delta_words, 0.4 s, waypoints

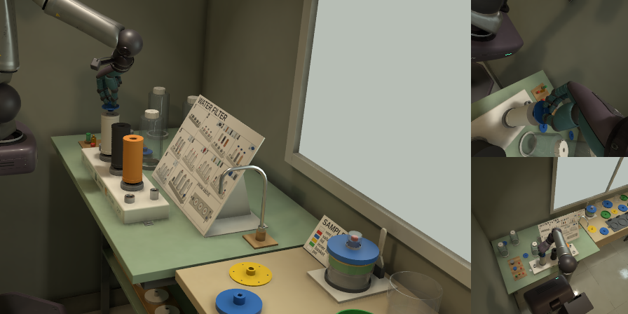R -340 510 1759, 12 98 18, -73 -4 68, 7, tips 14 35 125, 25 59 125, 6 57 125, -10 43 56, -22 42 51. Base. Camera 744, 3 35 94, 100 -8 0

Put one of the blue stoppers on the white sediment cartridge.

R right 1 down 2 near 1 tipaway 0 close 7t501510497i498493498m500497499r500500499l501499501 B500500500
